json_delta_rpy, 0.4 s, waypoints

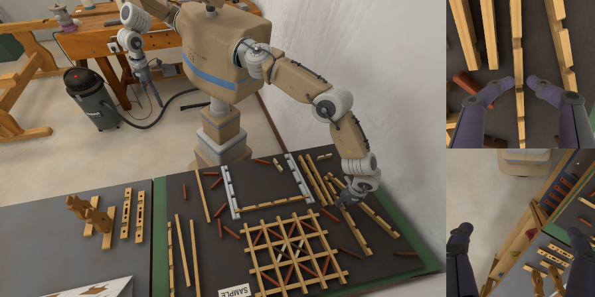R 346 -24 338, 0 0 -100, 0 100 0, 126, tips 0 -74 146, 0 74 147. L -9 791 62, -12 7 -99, -87 48 14, 15, tips 0 17 145, 0 -15 146. Base. Camera 562 733 881, -37 -48 -79, -76 65 -4

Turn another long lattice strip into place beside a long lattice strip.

{"right": {"position": {"x": 0.3, "y": 0.2, "z": -0.1}, "rotation": {"roll": 0.0, "pitch": -0.1, "yaw": 0.0}}, "left": {"position": {"x": 0.2, "y": -0.5, "z": -19.5}, "rotation": {"roll": 0.3, "pitch": 0.2, "yaw": 0.2}, "grip": 0.00, "thumb": {"thumb_x": 0.0, "thumb_y": -6.8, "thumb_z": 0.8}, "index": {"index_x": 0.0, "index_y": 7.0, "index_z": 0.1}}, "base": {"forward": 0.1, "left": -0.1, "turn_left": 0.0}}
